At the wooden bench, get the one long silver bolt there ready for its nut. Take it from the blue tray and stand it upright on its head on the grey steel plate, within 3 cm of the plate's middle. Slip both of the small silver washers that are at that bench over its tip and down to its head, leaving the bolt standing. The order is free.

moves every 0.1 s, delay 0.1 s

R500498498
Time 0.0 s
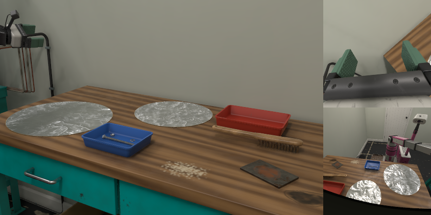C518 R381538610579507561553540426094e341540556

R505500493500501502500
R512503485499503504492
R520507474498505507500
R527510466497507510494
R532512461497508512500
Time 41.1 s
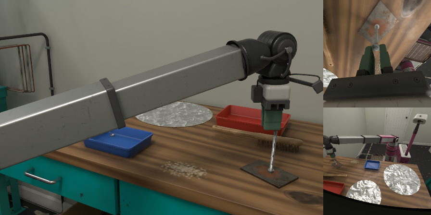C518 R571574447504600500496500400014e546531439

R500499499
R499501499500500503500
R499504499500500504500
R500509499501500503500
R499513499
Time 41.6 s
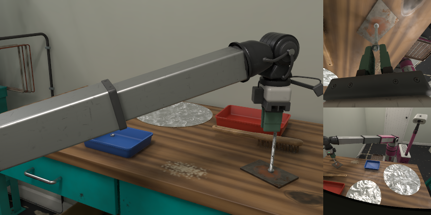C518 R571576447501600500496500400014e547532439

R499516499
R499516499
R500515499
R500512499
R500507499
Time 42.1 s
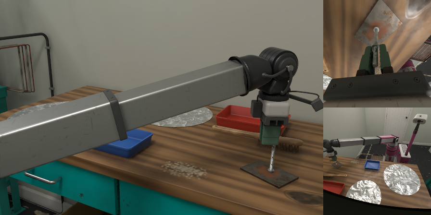C518 R571585447500600500496500400014e548540438

R500503499500500500514
hold
hold
hold
hold
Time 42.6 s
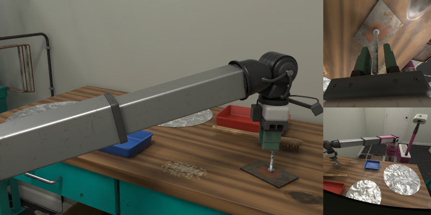C518 R571586447500600500496500400028e548542438

hold
R493492499
R485483500
R478474499500500498500
R474470498501500496509
R474468497503500491500
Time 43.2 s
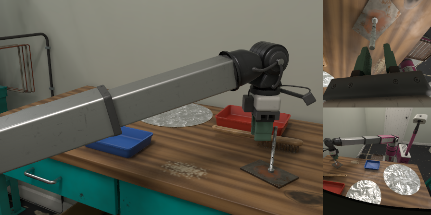C518 R565579447502600500496500400028e542537438

R476469496505500486516
R479473494506500483500
R481476494506500482512
R484479494506500484500
R486480494505500485500
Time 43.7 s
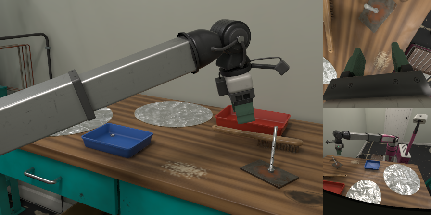C518 R553565445529595509497511401056e519526432

R489483495504500488500
R490485496503500490500
R492489497503500492500
R494492497502500494500
R497495498
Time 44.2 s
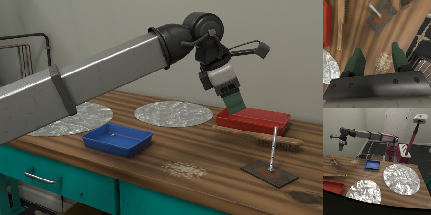C518 R548558443546587515500518402056e503523427

hold
hold
hold
hold
hold
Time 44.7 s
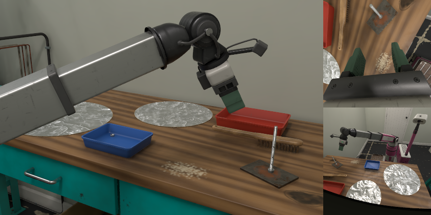C518 R547557443547587516500518402056e502523427

hold
hold
hold
hold
hold
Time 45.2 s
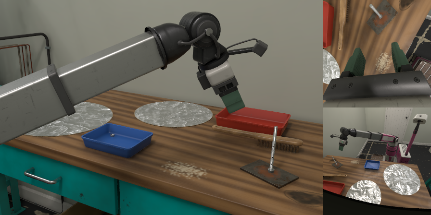C518 R547557443547587516500518402056e502523427

done
